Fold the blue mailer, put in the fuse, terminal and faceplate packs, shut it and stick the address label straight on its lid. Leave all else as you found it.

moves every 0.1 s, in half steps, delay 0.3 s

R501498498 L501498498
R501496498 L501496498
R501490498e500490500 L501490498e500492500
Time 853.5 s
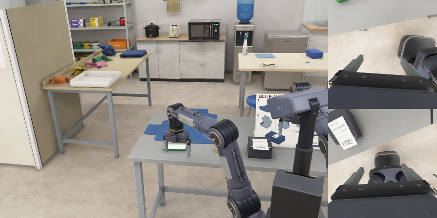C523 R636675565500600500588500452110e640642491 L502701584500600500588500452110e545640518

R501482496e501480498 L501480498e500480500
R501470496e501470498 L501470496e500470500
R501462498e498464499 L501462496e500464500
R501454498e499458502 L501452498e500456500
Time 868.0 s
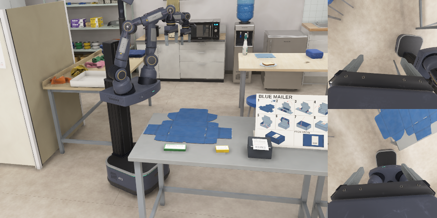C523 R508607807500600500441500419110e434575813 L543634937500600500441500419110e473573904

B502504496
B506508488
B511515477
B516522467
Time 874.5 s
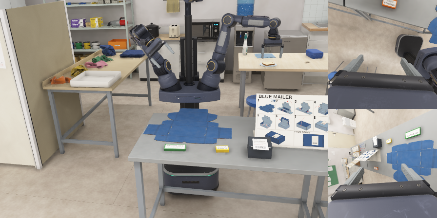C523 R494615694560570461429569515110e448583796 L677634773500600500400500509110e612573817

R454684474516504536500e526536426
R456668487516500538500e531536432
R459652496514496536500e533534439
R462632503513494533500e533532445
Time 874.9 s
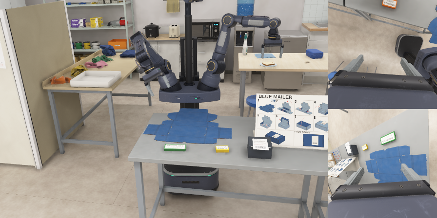C523 R484657681540587470417548529110e451592778 L677634773500600500400500509110e612573817

R464614508511492533500e533528453
R467598511510492530500e533526460
R471578512507492525500e531522467
R474564511506492521500e529520473
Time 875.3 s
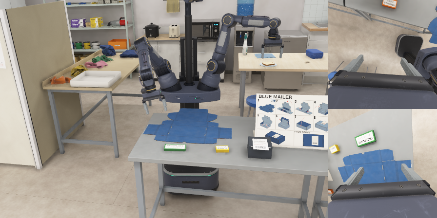C523 R476688680518596480407523529110e457599765 L677634773500600500400500509110e612573817

R478548510505492518500
R483536508504494514500
R489522507502496509500
R493510504
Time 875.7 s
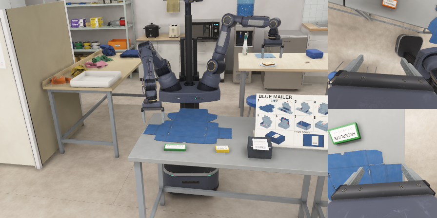C523 R471703682502599486403506524110e463604758 L677634773500600500400500509110e612573817

hold
hold
hold
hold
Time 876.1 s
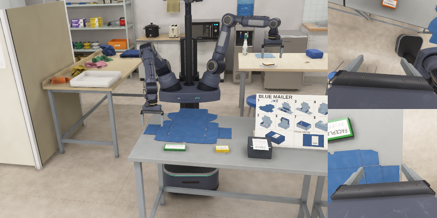C523 R469708683497599487402500522110e466605756 L677634773500600500400500509110e612573817

hold
R499496504
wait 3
R499502502500500500460 L460520473498502499460
R499504502500500500460 L419540442498502499460
R498506501500500500460 L396550427498502501460
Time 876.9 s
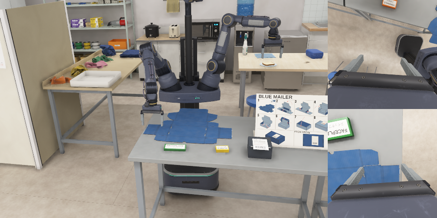C523 R469707683497599487402500522110e466605756 L677634773500600500400500509110e612573817

R498506501 L395552425496502501500
R499504502500500500460 L395552427496504501460
R499504502500500500460 L395552427496504501460
R499504502500500500460 L396552427498504501460
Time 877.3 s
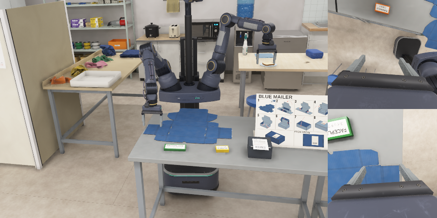C523 R469708683497599487402500522097e466606756 L664640764500600500401500510099e610572820

R499506502500500500460 L399552426495504503460
R499504502500500500460 L398552428495502503460
R499504502 L396552427496502501500
R499504502 L396552427496504501500
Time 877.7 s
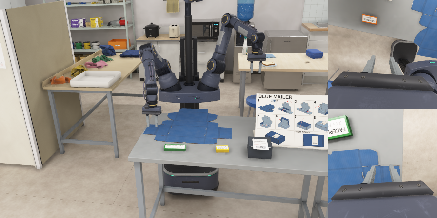C523 R469710683497599487402500522033e466606755 L641653747500600497401500513034e612573819

R499506502 L399552426
R499506502 L397554425496504501500
R499504502 L401552427
R499504502 L404552423496502501500
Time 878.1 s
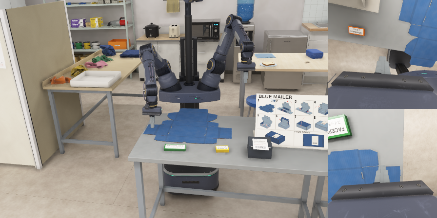C523 R469711683497599487402500522000e466607755 L620664731499600495401500515000e618574809

R499504502 L410554417495502503500
R499506502 L417558413495504503500
R501504502 L423560408496504501500
R501504502 L431562402496504501500
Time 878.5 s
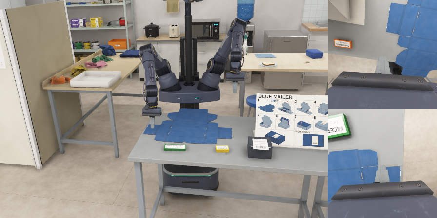C523 R469712683497599487402500522000e466607754 L600675715499600493401500517000e621579789

R499504502 L439562398e468570390
R499506502 L444564394496502501500e463578393
R499506502 L447564392496504501500e456584401
R501504502 L450564393494504500500e450588410
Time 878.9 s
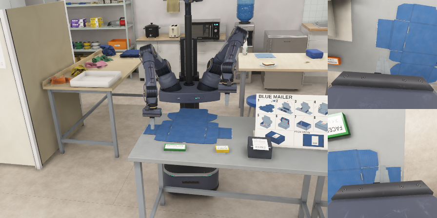C523 R469713683497599487402500522000e466608754 L586686699498600491402500519000e617589766

R499504502 L452570394
R499504502 L462582405496502499500
R499504502 L471590422
R501504502 L487566454
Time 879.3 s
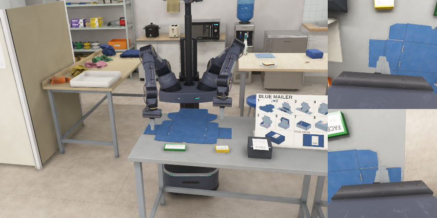C523 R469715683497599488402500522000e466609753 L573701674497599489402500521000e608605746

R501502502 L497532480
hold
hold
hold
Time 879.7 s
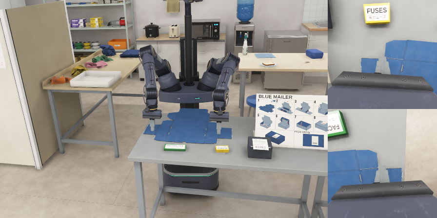C523 R468716683497599487402500522000e466609753 L567716661497599489402500522000e598624733

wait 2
L501498502
R501502502 L501502502
R501522502502500501500 L503522503
R504542501 L505540504
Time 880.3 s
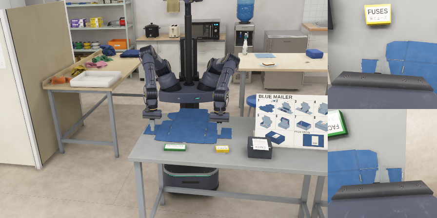C523 R469716683497599487402500522000e466610753 L568716660498599488402500522000e598625733

R504542501 L503540503
R501526502 L502526501
R499514502 L501516502
R499512502 L501512502
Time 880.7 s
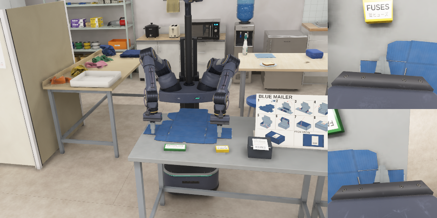C523 R469722683497599489402500522000e466612751 L568722661498599488402500522000e598627732

R499512502 L499510502
R499510502 L499510502
R499506502 L499506502
hold
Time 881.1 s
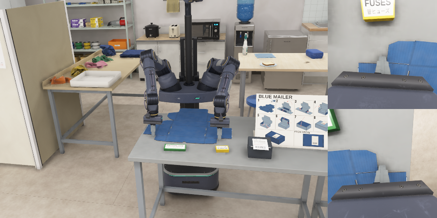C523 R469726683497599489402500522000e466615749 L568725661498599488402500522000e598630732

hold
R499502502 L501502502
R499498502 L501498502
R501498502500498500500 L503496509500498500500
R503498503498496499500 L506496516
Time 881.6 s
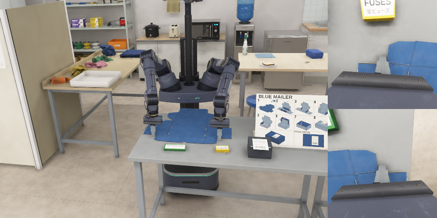C523 R469726683497599488402500522000e466616749 L568726661498599488402500522000e597631731

R505498506498494499500 L510496524498494499500
R507498506500494500500 L512498531500492500500
R508498507500492500500 L514498538500492500500
R510498507500490500500 L515498542500490500500
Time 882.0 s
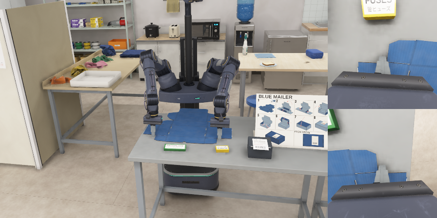C523 R469726683497599488402500521000e466615749 L569726662498599488402500521000e598629732

R510498507500490500500 L516498544500490500500
R510498507500490500500 L514498544499490502500
R510498507500490500500 L514500544500490500500e517478513
R510498507500490500500 L515498542500490500500e515480513
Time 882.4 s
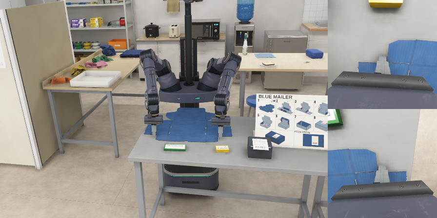C523 R471726684498599488401500515000e466615750 L572726669499599487401501515000e601623735

R507498504 L509498526
R503494503 L505496512
R499480502 L501482502
R496464505500500500540 L500466506502500501540
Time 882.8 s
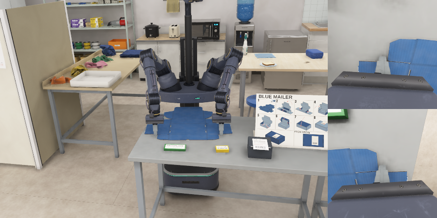C523 R473726685499599488400500509000e466614750 L574725676499599487400500509000e604617738

R489454524506500500540 L495454530504500499540
R482454547513500498540 L489454559506500500540
R476466568518500497540 L481470586506500500540
R474482574518500497540 L479486600506500500540
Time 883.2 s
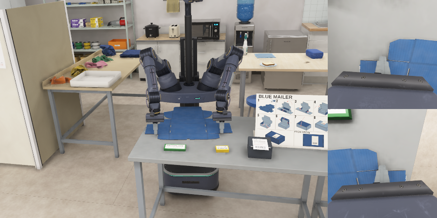C523 R473722686499599488400500508000e466612751 L575722678499599487400500507000e605614739

R483494551511500497540 L475496603508500500540
R493498523504500499540 L475496605508500500540
R501498504500500500540 L477498606508500500540
R502498501500500500537 L479498606508500500540
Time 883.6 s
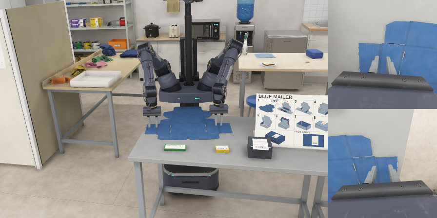C523 R469716695500600497400500508035e462605757 L572716691499600491400500507020e605604746

L477496606508500500531e491472522
L477496598506502500500
L486498562
L496500528502500501500
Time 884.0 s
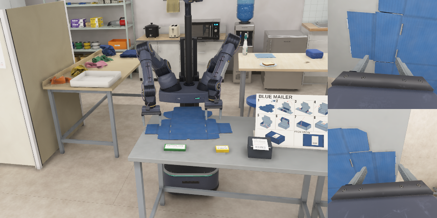C523 R468715700501600500400501507099e461604758 L567716715499600497400499507085e602596752

hold
hold
L500498500
hold
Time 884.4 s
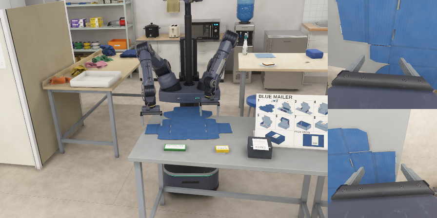C523 R468715700501600500400501508108e461605758 L564716728499600499400499508102e600592755

hold
hold
R498522501 L499524498
R496544499500502500500 L499544496500502500500
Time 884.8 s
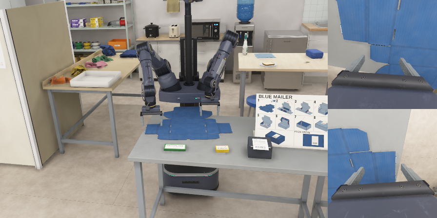C523 R468715700501600500400501508108e461604758 L564715728499600500400499507102e600592755

R496548499 L499546496
R500530500 L499530498
R501518504 L499520502
R501516502499500502496 L501516502500500500496
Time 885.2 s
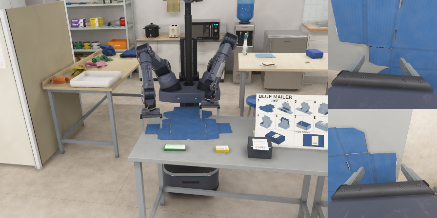C523 R467721699501600500400501508108e461607756 L564721727499600500400499508102e598595752

R499518502 L501516502
R502516501 L501516502
R498518501500500500496
L503514503501500496496
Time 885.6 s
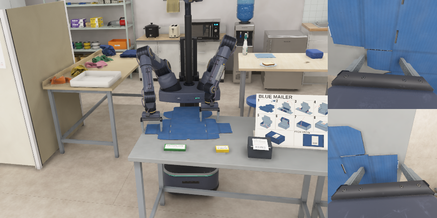C523 R467725699501600500400501508106e461610754 L563726727499600500400499508101e596598749

R495516503501500504496
L506514502501500496496
R495516503501500504496
L506514502499500496496
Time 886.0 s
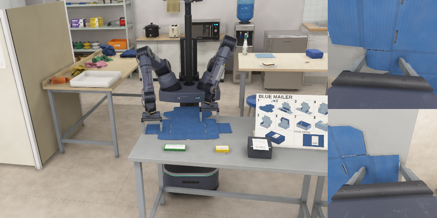C523 R468726699502600500400502508100e460611754 L563726727497600500400497508097e596599748

hold
L506514502499500496496
R495514503502500509506 L506512502500500492500
R495510503503500518500 L506508502499500483500
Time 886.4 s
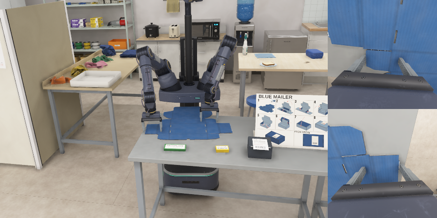C523 R468726699502600500400502508099e460611754 L563726727497600500400497508095e597599748

R497504503504500530500 L504502501499500468500
R499498502504500543500 L501496502498500458496
R501496502506500550500 L499494502496500451500
R504494501505500552506 L497494503496500451500e396512505
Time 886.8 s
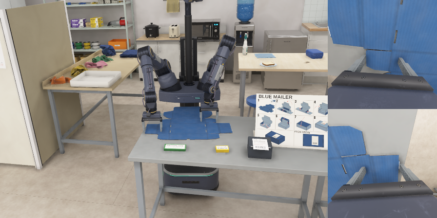C523 R468725699498600500400498508099e462611753 L563725727502600499400502508094e595599748

R506496502506500550506 L495494503496500451496
R508498500506498550506 L495496503496500451500
R510498501505498552506 L493496504496500449496
R510500501504498549506 L491500503497500453500
